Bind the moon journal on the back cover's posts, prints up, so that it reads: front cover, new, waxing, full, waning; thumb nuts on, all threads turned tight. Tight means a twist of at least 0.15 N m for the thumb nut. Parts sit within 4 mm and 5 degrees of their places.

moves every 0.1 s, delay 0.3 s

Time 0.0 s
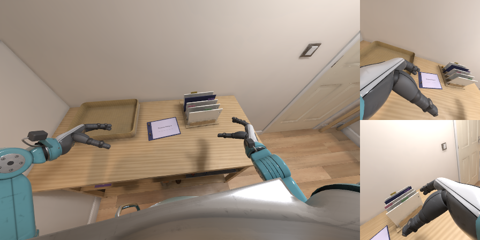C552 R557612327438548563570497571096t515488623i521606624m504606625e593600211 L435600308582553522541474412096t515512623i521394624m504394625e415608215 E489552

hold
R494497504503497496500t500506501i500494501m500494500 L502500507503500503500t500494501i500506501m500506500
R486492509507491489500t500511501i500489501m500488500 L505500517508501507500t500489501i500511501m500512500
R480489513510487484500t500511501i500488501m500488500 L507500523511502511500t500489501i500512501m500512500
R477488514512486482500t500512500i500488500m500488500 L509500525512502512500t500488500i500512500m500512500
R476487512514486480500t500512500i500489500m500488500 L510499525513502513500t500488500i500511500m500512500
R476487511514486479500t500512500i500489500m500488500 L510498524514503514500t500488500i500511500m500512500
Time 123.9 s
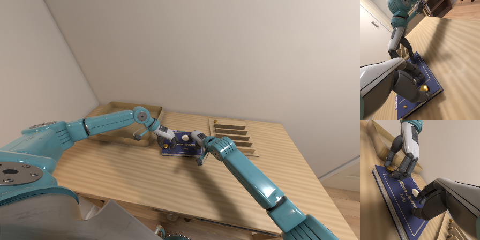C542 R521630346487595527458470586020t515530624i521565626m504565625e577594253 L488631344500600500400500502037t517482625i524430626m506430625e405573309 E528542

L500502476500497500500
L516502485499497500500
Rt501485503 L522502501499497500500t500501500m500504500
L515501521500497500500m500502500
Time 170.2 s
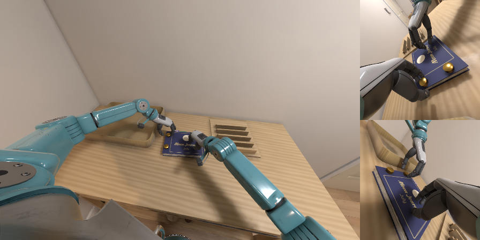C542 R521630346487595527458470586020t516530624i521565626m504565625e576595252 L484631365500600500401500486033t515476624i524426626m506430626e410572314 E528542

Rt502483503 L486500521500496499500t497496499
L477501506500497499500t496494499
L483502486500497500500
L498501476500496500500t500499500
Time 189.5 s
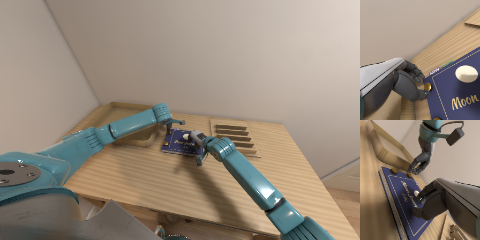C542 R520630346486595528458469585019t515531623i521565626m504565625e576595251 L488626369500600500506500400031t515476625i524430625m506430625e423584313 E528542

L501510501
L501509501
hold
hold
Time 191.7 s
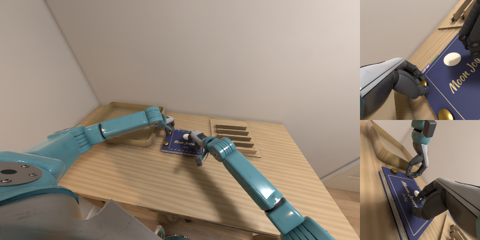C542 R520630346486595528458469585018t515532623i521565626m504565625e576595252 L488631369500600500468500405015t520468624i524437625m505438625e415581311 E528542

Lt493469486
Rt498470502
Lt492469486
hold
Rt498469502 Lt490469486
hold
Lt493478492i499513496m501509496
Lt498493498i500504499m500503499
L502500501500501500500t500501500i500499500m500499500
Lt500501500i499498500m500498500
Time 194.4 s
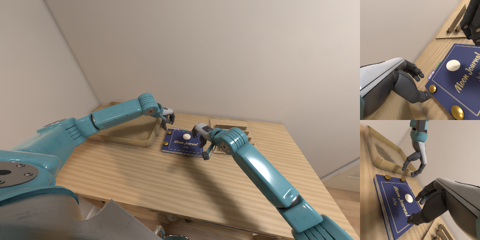C542 R524616343487596526458471586040t514509626i521565626m504565625e582592252 L487618368500600499456499410041t515481625i524425626m506425625e412574313 E528542

Rt500502500 L477475495487484504500
L476476496487483504500
L478477496488485504500
L487486497492491503500
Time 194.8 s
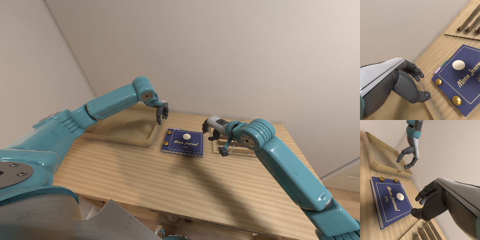C542 R535602338487596527458470586022t515528624i521565626m504565625e591588250 L479604366497599484474484405041t515481625i524425626m506425625e411569315 E528542

L496495499497496501500
L500500500
R500500500
hold
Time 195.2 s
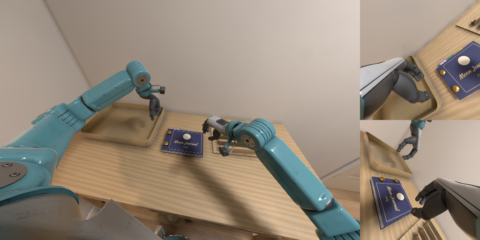C542 R535602338487596526458471586021t515529624i521565626m504565625e591588250 L472596364497595470492470405041t515481625i524425626m506425625e412564318 E528542

hold
hold
hold
hold
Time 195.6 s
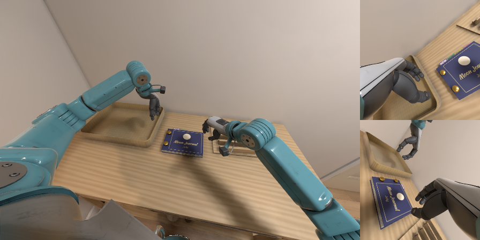C542 R535602338487596526458471586021t515529624i521565626m504565625e591588250 L472596364498595470493470405041t515481625i524425626m506425625e412565318 E528542

hold
hold
hold
hold
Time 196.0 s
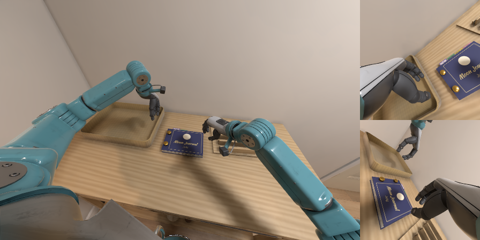C542 R535602338487596526458471586021t515529624i521565626m504565625e591588250 L472596364497595470493470405041t515481625i524425626m506425625e412565318 E528542

done
